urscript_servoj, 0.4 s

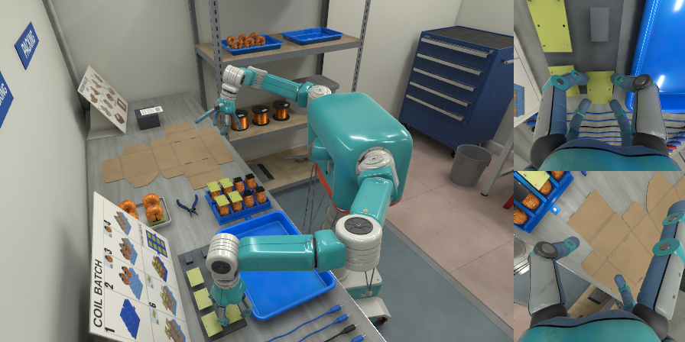R joints 89 60 -51 109 -94 95 -39, 502 -195 1007, 36 10 -93, 27 -96 0, 75, tips 0 -44 123, 96 0 108, 0 44 123, -96 0 108. L joints 76 78 -73 74 -82 86 -106, 522 500 847, -1 1 -100, -48 -87 0, 46, tips 0 30 123, 29 0 123, 0 -29 123, -32 0 123. Torso joints 323. Base. Camera 510 957 1604, -11 -81 -58, -99 15 -2
servoj([1.5488, 1.0557, -0.8865, 1.8938, -1.6324, 1.6650, -0.6796]) # right
rq_move(103) # right
set_thumb([0.000, -0.044, 0.123]) # right
set_index([0.096, 0.000, 0.108]) # right
set_middle([0.000, 0.044, 0.123]) # right
set_ring([-0.096, 0.000, 0.108]) # right
servoj([1.3347, 1.3532, -1.2673, 1.2887, -1.4395, 1.4950, -1.8535]) # left
rq_move(163) # left
set_thumb([0.000, 0.030, 0.123]) # left
set_index([0.029, 0.000, 0.123]) # left
set_middle([0.000, -0.029, 0.123]) # left
set_ring([-0.032, 0.000, 0.123]) # left
set_torso([0.323])
set_base([0.000, 0.000, 0.0000])

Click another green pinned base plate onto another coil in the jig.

servoj([1.5464, 1.0554, -0.8876, 1.8947, -1.6341, 1.6632, -0.6795]) # right
rq_move(102) # right
servoj([1.4399, 1.3718, -1.2384, 1.4074, -1.4151, 1.6079, -1.7192]) # left
rq_move(193) # left
set_thumb([0.000, 0.021, 0.120]) # left
set_index([0.017, 0.000, 0.119]) # left
set_middle([0.000, -0.017, 0.119]) # left
set_ring([-0.019, 0.000, 0.119]) # left
set_torso([0.324])
set_base([0.000, 0.000, 0.0002])
